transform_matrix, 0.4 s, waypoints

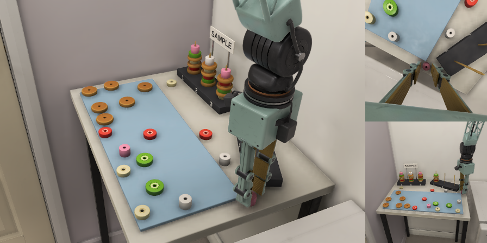R 185 -764 41, 0 0 -100, 34 -94 0, 38. Camera -300 -356 659, 73 -36 -58, -42 -91 2
matrix: 0.939 0.345 -0.003 0.185 0.345 -0.939 0.004 -0.764 -0.001 -0.005 -1.000 0.041; gripper: 0.038

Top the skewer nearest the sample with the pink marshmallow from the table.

matrix: 0.939 0.345 -0.002 0.185 0.345 -0.939 0.000 -0.764 -0.002 -0.001 -1.000 0.026; gripper: 0.026
